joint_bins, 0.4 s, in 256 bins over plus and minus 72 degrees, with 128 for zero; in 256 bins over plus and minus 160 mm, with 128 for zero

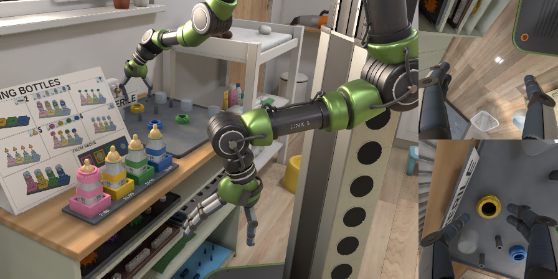R joints 58 26 48 39 -54 110, 426 -667 62, 0 0 -100, -100 10 0, 65, tips 0 -41 145, 12 40 147, -12 40 146. L joints 0 -29 107 0 -100 0, 258 219 48, 30 0 -95, -95 0 -30, 126, tips 0 75 145, 12 -74 147, -12 -74 147. Torso joints 713. Base. Camera 429 911 592, -18 -89 -41, -98 17 5

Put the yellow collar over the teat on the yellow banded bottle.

128 137 103 138 140 113 111 128 132 129 128 124 128 128 124 129 128 128 128 128 128 128 255 128 128 128 128 128 128 128 128 128 128 128 128 128
